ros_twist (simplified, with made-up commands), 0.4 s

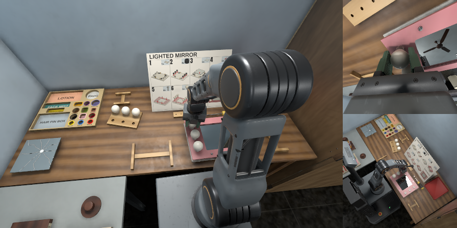R 399 7 854, 0 0 -100, -26 -97 0, 40. Base. Head -7 53. Camera 13 157 1454, 60 -8 -80, -13 -99 0

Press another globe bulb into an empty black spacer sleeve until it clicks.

twist: {linear: {x: 0.000, y: -0.001, z: -0.028}, angular: {x: 0.00, y: 0.00, z: 0.00}}
gripper: {position: 0.033}
cmd_vel: {linear: {x: 0.000, y: 0.000}, angular: {z: 0.000}}
head: {pan: 0.00, tilt: 0.00}
